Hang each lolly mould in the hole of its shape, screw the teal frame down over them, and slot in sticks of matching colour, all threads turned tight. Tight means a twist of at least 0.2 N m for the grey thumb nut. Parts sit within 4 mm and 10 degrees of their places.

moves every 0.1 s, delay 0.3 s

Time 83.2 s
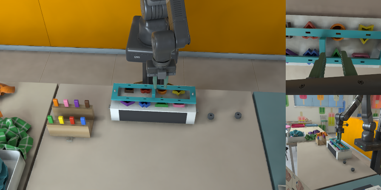C548 R525748479500600500597500524043e524618539

R561500492500466499500
R560500492500467499500
R560499492500467499500
R560499492500466500500
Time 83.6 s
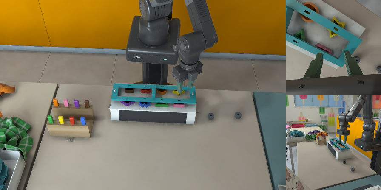C548 R551748476499600500573500568043e536621537

R560500492500466500500
R559500492500467499500
R553509493500470499500
R544525495500475499500
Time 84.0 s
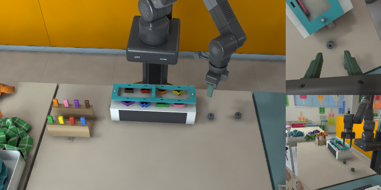C548 R578748473499600500530500595043e549627535

R531540497500483499500
R517548498500490499500
R507544499
R501531500500499499500
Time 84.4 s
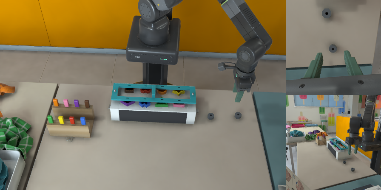C548 R597756471499600500495500600043e563637529

R499516501
R499505501499500500500
R499500501
hold
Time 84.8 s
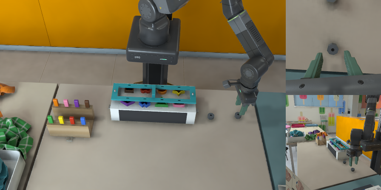C548 R601772470500600501488499599043e569646524

hold
hold
hold
hold
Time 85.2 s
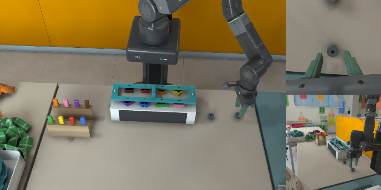C548 R600773470500600500488500599043e569646524

R498498501
hold
R499499501
hold
R500500501500501500500
R500503500500507500500
R500507500500515500500
R501513500500521499500
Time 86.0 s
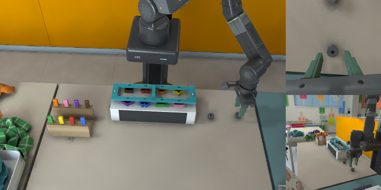C548 R600773470500600500490500600043e569646524

R501517500500523499500
R500518501500515500500
R500514501500505500478
R499508501
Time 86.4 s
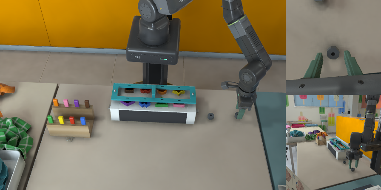C548 R601780470500600500520500598043e571649522

hold
hold
hold
hold
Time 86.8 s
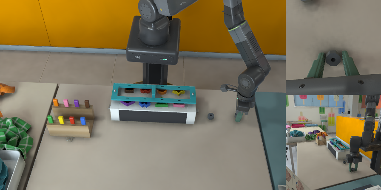C548 R601783470500600500522500598027e573652520

R500499501500500500493
R500499501500500500504
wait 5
R496494501500497500500
R492488502500492500500
R483481504499482500500
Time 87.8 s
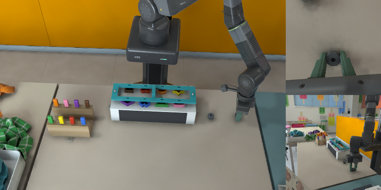C548 R601783470500600501522499598027e573652520

R475477506499472500500
R471476507500466500500
R469477507500464500500
R469477507500463500500
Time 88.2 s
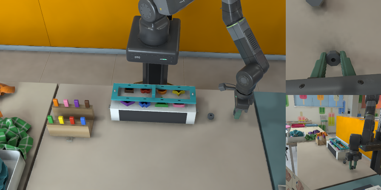C548 R594776471500600500495500600027e567645523

R469477507500463500500
R468477507500463501500
R468477507500463501500
R469477507500463500500
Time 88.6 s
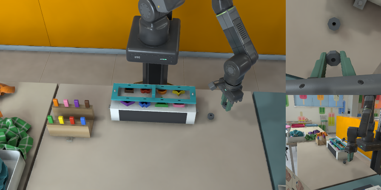C548 R581766473501600500443500582027e557635527

R469477507500463500500
R468478507500463500500
R468478507500463500500
R470478507500464500500
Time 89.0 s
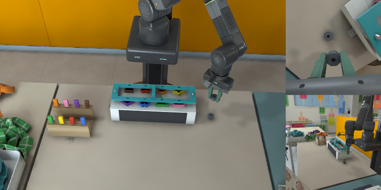C548 R567756476500600500408500539027e546627532

R472480507500467501500
R479485505500475501500
R487490503500484500500
R493495502500492500500
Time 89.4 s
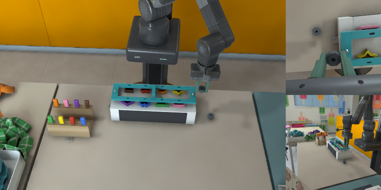C548 R554747479500600500401500487027e537620539

hold
hold
hold
hold
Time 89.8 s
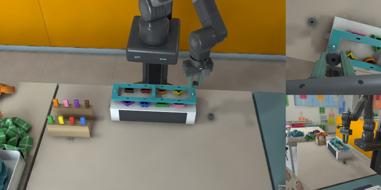C548 R550745479500600500404500472027e534619541

R499505501
R499511500
R500517500
R500519500
R499516501
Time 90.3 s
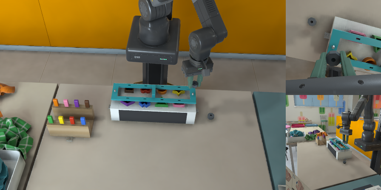C548 R550746479500600500404500472027e535620539

R499511501
R500507501
R500505501500503500500
R499503501500515500500
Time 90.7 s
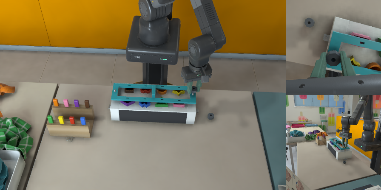C548 R551754479500600500404500472027e538623535

R499501500500529500500
R499500500500543500500
R499500500500553500500
R499500500500558500500
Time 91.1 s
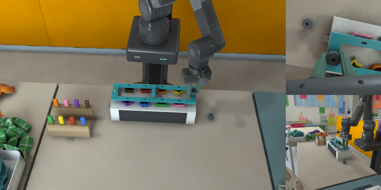C548 R551756479500600500401500487027e538623534

R499500500500559500500
R498500501500558500500
R498500501500558500500
R498500501500558500500
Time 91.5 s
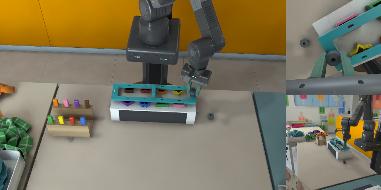C548 R551756479500600500429500571027e538623534

R498500501500558500500
R498499501500559500500
R498499502500559500500
R499499502500558500500
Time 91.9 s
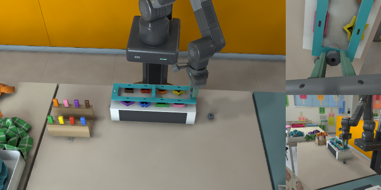C548 R551756479500600500498500600027e538623534

R499499502500558500500
R499499502500558500500
R499499502500558500500
R499499502500559500500
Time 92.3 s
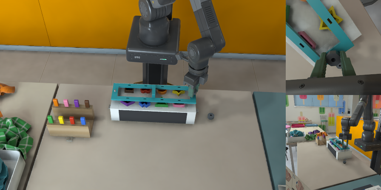C548 R551756479500600500583500556027e538623534

R499499502500559500500
R500499502500558500500
R500499502500558500500
R500499502500558500500
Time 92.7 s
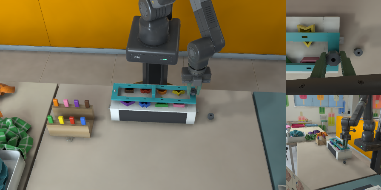C548 R551756479500600500598500482027e538623534

R500499501500558500500
R500499501500559500500
R500499501500559500500
R500499501500558500500
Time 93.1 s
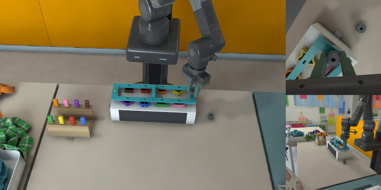C548 R551756479500600500549500413027e538623534

R500499501500556500500
R500499500500548500500
R500499500500538500500
R500499500500521500500
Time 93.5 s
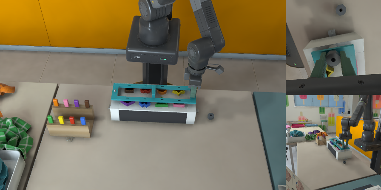C548 R551756479500600500454500411027e538623534

R500499500500507500500
hold
hold
R500499500500499500510
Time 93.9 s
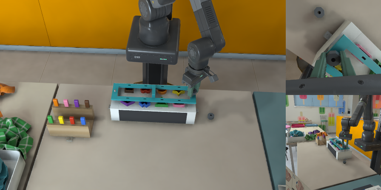C548 R551756479500600500426500433027e538623534

hold
hold
hold
R499499501500496500500
R499499502500477500500
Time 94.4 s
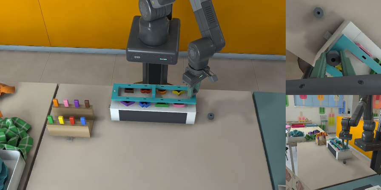C548 R551756479500600500426500433037e538623534

R499499502500456500500
R499500502500446500500
R499500501500444500500
R499499501500444500500
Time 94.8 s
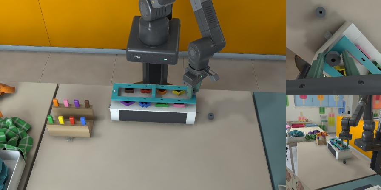C548 R551756479500600500444500417037e538623534

R499499501501444500500
R499499501501444500500
R499500500500444499500
R499500501500445499500
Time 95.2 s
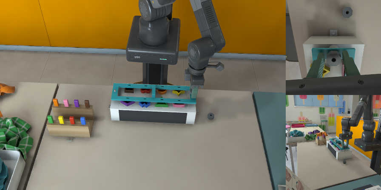C548 R551756479499600500535500406037e538623534

R499499501500445500500
R500499501500444500500
R500499501500444500500
R499500501500444500500
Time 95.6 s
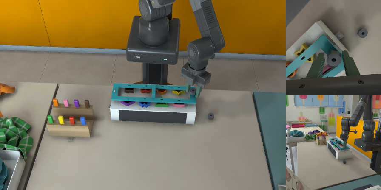C548 R550756479500600500593500464037e538623534

R499499501500444500500
R499499501500445500500
R500499501500445500500
R500500501500444500500
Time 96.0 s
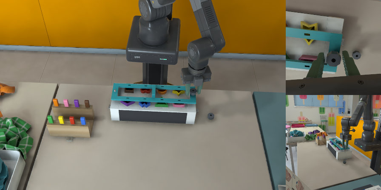C548 R550756479500600500593500537037e538623534

R499500500500444500500
R499499500500444500500
R499499501500444500500
R500499501500444500500
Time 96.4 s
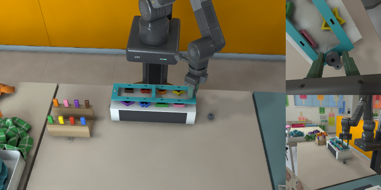C548 R551756479500600500524500597037e538623534

R500499501500445500500
R499500501500445499500
R499500501500444499500
R499499501500444500500
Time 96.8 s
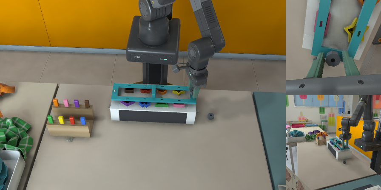C548 R551756479500600500444500583037e538623534

R499499501500448500500
R499499501500468500500
R499499501500489500485
hold
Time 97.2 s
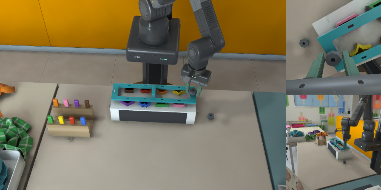C548 R551756479500600500401500515037e538623534

hold
hold
R499500501
hold
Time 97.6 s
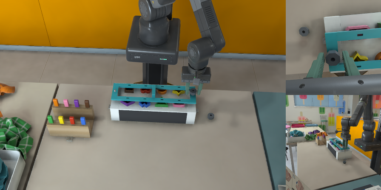C548 R551756479500600500400500505027e538623534

R499500501500504500493
R499500501500523500504
R499500501500544500500
R499500501500554500500
R499500501500556500500
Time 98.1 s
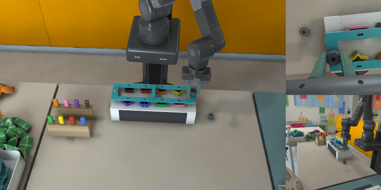C548 R551756479500600500402500520027e538623534

R498500501500556500500
R498500501500556500500
R498500501500556501500
R498500501500555501500
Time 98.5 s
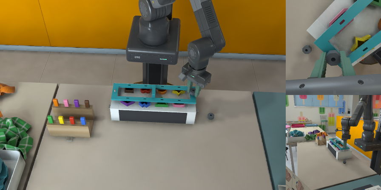C548 R551756479500600500448500586027e538623534

R498500501500555500500
R498500502500556501500
R498500502500556501500
R498500502500556501500
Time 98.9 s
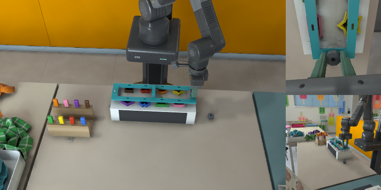C548 R551756479501600500530500596027e538623534

R498500502500556501500
R498500502501556500500
R498500502501555500500
R499500502501555500500
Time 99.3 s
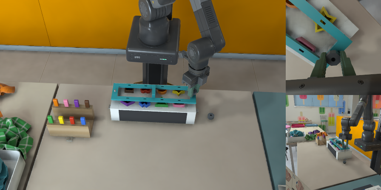C548 R551756479500600500587500550027e538623534

R499500503501556500500
R499500503501556500500
R499500502501556500500
R499500502501556500500
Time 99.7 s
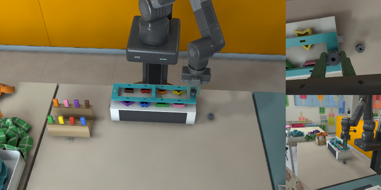C548 R551756479500600499591500459027e538623534

R500500502501556500500
R500500502500555500500
R500500502500555500500
R500500502500556500500
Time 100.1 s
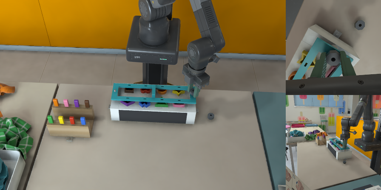C548 R550756479500600500529500404027e538623534

R500500501500556500500
R500500501500552500500
R500500501500532500500
R500500501500511500500
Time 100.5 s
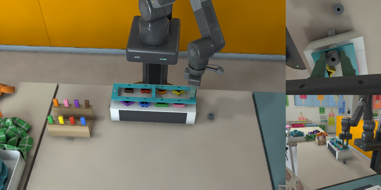C548 R550756479500600500448500414027e538623534

hold
hold
R500500501500500500510
R500500501500500500509
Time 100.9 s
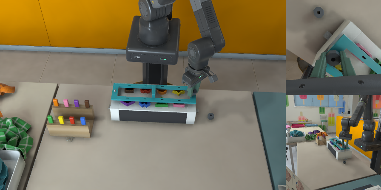C548 R551756479500600500426500433027e538623534

hold
hold
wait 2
R499499501500496499500
R499499501500477499500
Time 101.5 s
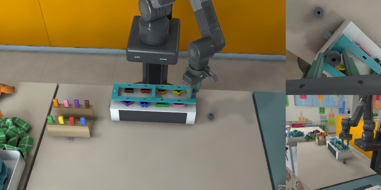C548 R551756479500600500426500433036e538624534

R499499500500456500500
R499499500500446500500
R499500501500444500500
R499500501500444500500
